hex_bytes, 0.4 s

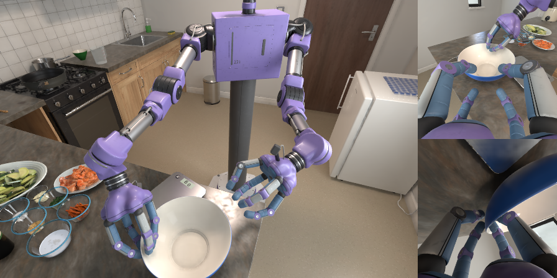R -195 588 287, 34 78 -52, 66 -59 -46, 17, tips 0 -22 179, 14 0 180, 0 15 180, -20 0 179. L 74 528 393, -85 34 -41, -52 -67 53, 74, tips 0 47 179, 46 0 179, 0 -46 179, -46 0 179. Camera 1579, -2 61 79, 100 4 0

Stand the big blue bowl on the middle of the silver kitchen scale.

84688C8587FA80D7ECF598008287EC7B08067CD7FC7B67CF8418047DF8008028027FF7FF8009EC800800800800800800800800800800800800
